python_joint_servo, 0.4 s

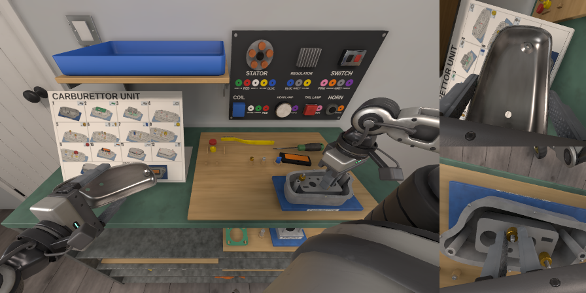R joints 88 126 -95 135 -93 85 -163, 177 -449 88, -1 1 -100, 14 99 0, 15. L joints 94 48 -128 129 -36 -42 -141, 446 45 136, 71 -68 -20, -25 3 -97, 89. Torso joints 407. Base. Head -33 40. Camera 111 -46 450, 64 -42 -64, -54 -84 0
right.servo_j([1.538, 2.199, -1.656, 2.352, -1.630, 1.482, -2.850])
right.gripper.move(0.015)
left.servo_j([1.639, 0.838, -2.238, 2.249, -0.637, -0.740, -2.466])
left.gripper.move(0.089)
torso.move(0.407)
base.move(0.000, 0.000, 0.000)
head.move(-0.575, 0.698)

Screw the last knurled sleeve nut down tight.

right.servo_j([1.534, 2.201, -1.653, 2.351, -1.628, 1.478, -2.529])
right.gripper.move(0.010)
left.servo_j([1.639, 0.839, -2.238, 2.250, -0.639, -0.741, -2.466])
left.gripper.move(0.079)
